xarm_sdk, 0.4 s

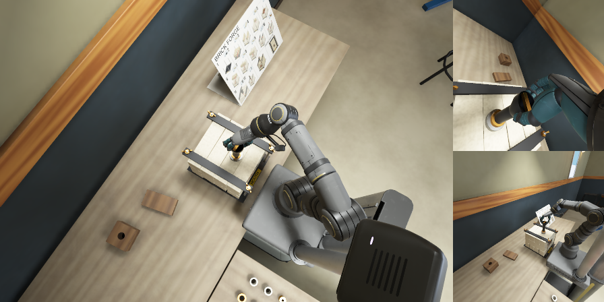R 324 -20 328, 10 10 -99, 73 67 14, 41, tips 13 12 104, 17 65 105, 3 65 106. Base. Camera 219 234 1243, 14 -23 -96, -86 -51 0
arm.set_servo_cartesian([324.5, -19.7, 327.7, 171.9, -0.3, 132.5])
arm.set_gripper_position(429)
arm.move_thumb(12.7, 11.7, 104.5)
arm.move_index(17.4, 64.9, 105.4)
arm.move_middle(3.4, 65.2, 105.6)
base.move(0.0, 0.0, 0.0)

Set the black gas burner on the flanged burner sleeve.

arm.set_servo_cartesian([324.2, -19.5, 325.2, 171.9, -0.2, 132.5])
arm.set_gripper_position(489)
arm.move_thumb(12.7, 8.8, 104.5)
arm.move_index(17.7, 68.3, 105.3)
arm.move_middle(3.1, 68.4, 105.4)
base.move(0.1, 0.0, 0.0)
